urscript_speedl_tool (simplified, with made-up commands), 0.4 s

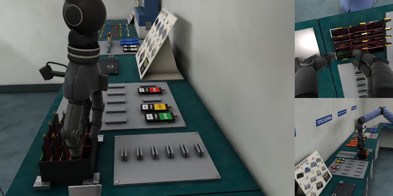R -142 324 542, -11 99 2, 15 0 99, 49, tips 0 -36 177, 15 35 178, -15 34 178. Camera 416, 0 39 92, 100 0 0

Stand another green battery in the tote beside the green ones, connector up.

speedl(in_tool([-0.004, 0.005, -0.034, -0.02, -0.01, 0.00]), a=5)
rq_move(174)
set_thumb([0.000, 0.000, 0.000])
set_index([0.000, 0.000, 0.000])
set_middle([0.000, 0.000, 0.000])
